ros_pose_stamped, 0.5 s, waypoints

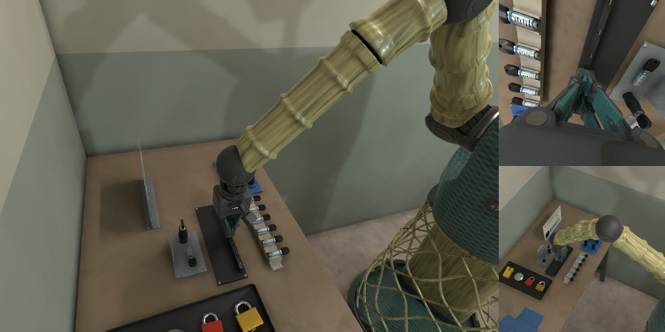R 742 -397 51, -5 -13 -99, 96 -28 -1, 0. Base. Camera 1059 39 676, -51 -60 -61, -80 59 9
pose: {position: {x: 0.7423, y: -0.3971, z: 0.0508}, orientation: {x: 0.799, y: 0.597, z: -0.058, w: 0.039}}
gripper: {position: 0.0000}
base: {forward: 0.0000, left: 0.0000, turn_left: 0.000}

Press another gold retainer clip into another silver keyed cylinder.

pose: {position: {x: 0.6958, y: -0.3536, z: 0.0766}, orientation: {x: 0.801, y: 0.595, z: -0.057, w: 0.041}}
base: {forward: 0.0001, left: 0.0000, turn_left: 0.000}
